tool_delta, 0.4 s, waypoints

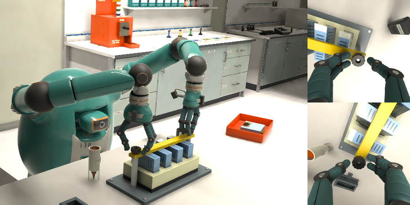R -18 524 1199, 0 100 0, 97 0 -25, 40, tips 0 -29 146, 12 28 147, -12 28 147. L 169 524 1398, 0 100 0, 49 0 87, 39, tips 0 29 145, 12 -28 146, -12 -27 146. Base. Camera 676, 2 30 95, 100 -7 0

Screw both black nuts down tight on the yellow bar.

R500500501500500477485t500508500i500492500m500492500 L500500501500500477486t500492500i500506500m500507500 B500500500
